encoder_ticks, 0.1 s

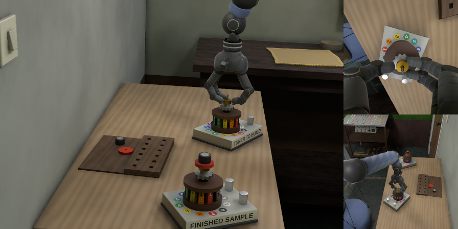R joints 129 35 -130 123 -61 18 -163, 643 -193 131, 0 0 -100, 90 -43 0, 23, tips 0 -23 158, 15 22 160, -15 22 160. Torso joints 564. Base. Camera 789 1602 718, 2 -94 -33, -100 -3 4
3521,2449,567,3448,1355,2255,191,23,0,-23,158,15,22,160,-15,22,160,564,0,0,2048

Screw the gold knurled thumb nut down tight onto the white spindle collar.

3521,2449,567,3448,1355,2255,192,14,0,-18,158,15,18,160,-15,17,160,564,0,0,2048
